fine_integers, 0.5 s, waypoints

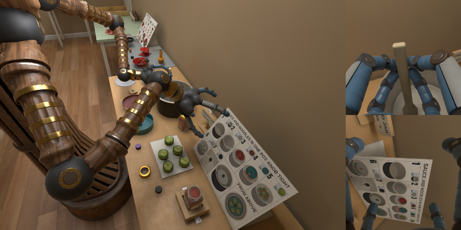R 679 -401 257, 74 -19 -64, 32 -74 59, 187, tips 0 -104 179, 103 0 179, 0 103 179, -103 0 179. L 649 23 218, 96 -27 -5, -18 -77 62, 22, tips 0 21 175, 19 -8 173, 3 -20 175, -19 7 174. Base. Camera 309 -892 804, 27 67 -69, 94 -35 3
67936,-40089,25697,23750,7687,9811,18718,0,-10375,17884,10307,2,17908,1,10303,17909,-10305,3,17909,64857,2321,21791,18774,3771,16238,2187,0,2109,17515,1907,-778,17347,309,-2038,17504,-1873,678,17440,0,0,0

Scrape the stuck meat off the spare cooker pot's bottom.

67962,-40093,25677,23755,7684,9801,18735,0,-10380,17941,10341,2,17899,1,10338,17900,-10339,3,17900,63492,3097,21640,18806,3800,16251,655,300,155,16259,124,1627,16167,-1588,254,15909,21,-1625,16148,3,-5,2
